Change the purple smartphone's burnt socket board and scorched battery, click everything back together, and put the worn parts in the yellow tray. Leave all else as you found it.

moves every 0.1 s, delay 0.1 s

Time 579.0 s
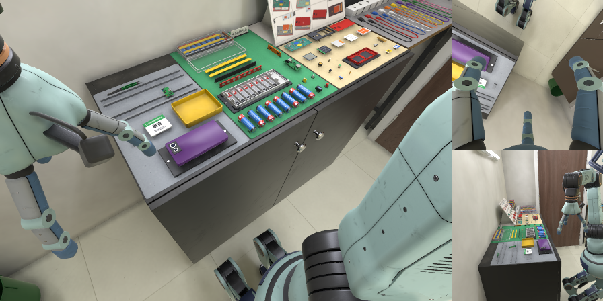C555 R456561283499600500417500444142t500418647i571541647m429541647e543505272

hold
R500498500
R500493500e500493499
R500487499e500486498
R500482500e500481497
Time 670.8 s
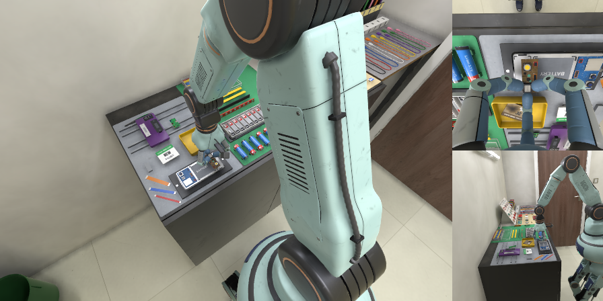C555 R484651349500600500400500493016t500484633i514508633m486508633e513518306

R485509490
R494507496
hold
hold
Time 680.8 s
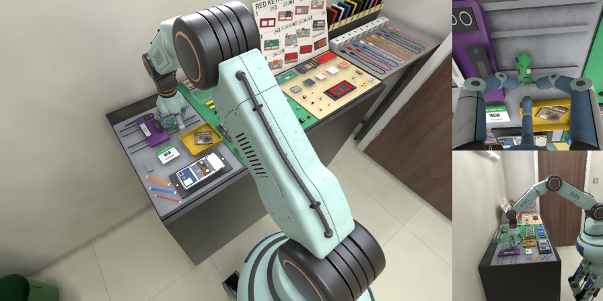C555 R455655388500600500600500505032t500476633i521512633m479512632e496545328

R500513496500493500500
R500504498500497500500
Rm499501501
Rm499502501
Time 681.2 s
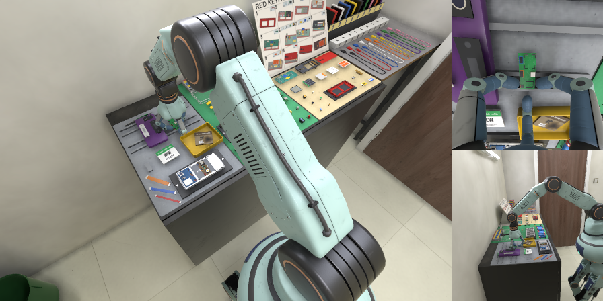C555 R455658387501600500599499512030t500476633i521512633m480511632e496546329

Rt500505500i495497500m503499501
Rm504498501
Rt500505500i495497500
Rt500499500i500500499m504497500
Rt500499499i500500499m505497499
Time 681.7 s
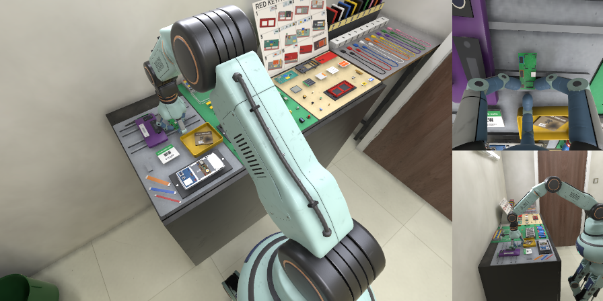C555 R455658387500600500599500512023t500480634i517510634m484509633e496546328

Rm505497500
Rm505498500
Rm504498500
Rt500501500m501500499
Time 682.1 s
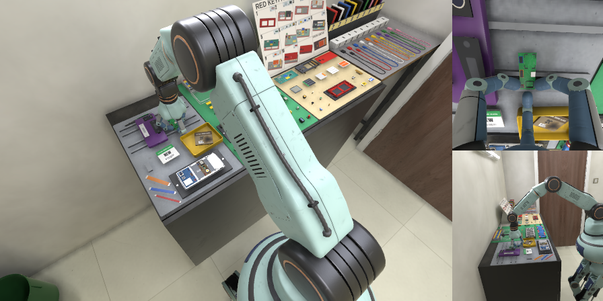C555 R455658387500600500599500511020t500479632i517510632m489506633e496546329

Rt500503499i497498498m503498497
hold
Ri497498499
hold
Rm504498498
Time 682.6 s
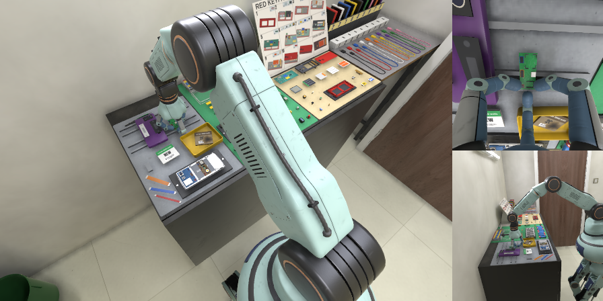C555 R455658387500600500599500511018t500481632i516510632m489506633e496546329

hold
hold
R500494501t500502499m505498497
R499488501
R500490500m502499498
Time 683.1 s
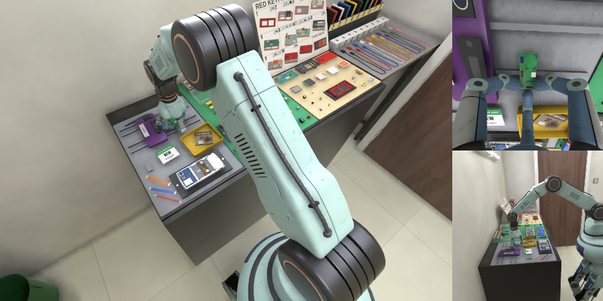C555 R455656387500600500599500511015t500481632i516510632m493505631e496545328

hold
hold
hold
R509493490
R520486478499500499500
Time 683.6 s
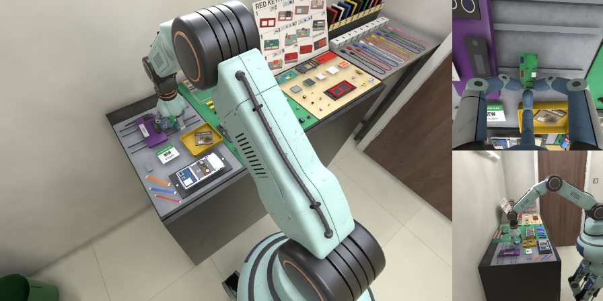C555 R456655387500600500599500512015t500481632i516510632m493505630e498542326

R529488468
R534496464498500499500
R536499462498501498500
R536500461498501498500
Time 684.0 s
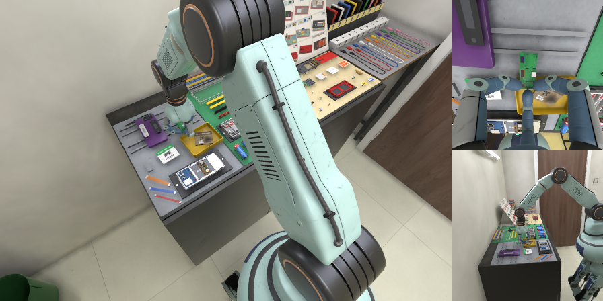C555 R469651373501600499599499511015t500481632i516510632m493505630e505529318

R536500461498500498500
R535500462498500498500
R536500462498500498500
R535500463498500498500i498497498
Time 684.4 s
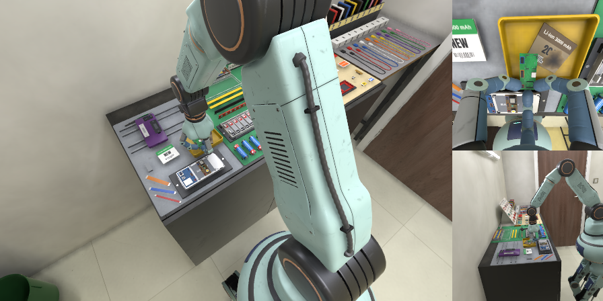C555 R484651355504600497599497511015t500481632i516510632m493505630e512520309

R530501468498500498500
R522503476
R512503487i499497499
hold
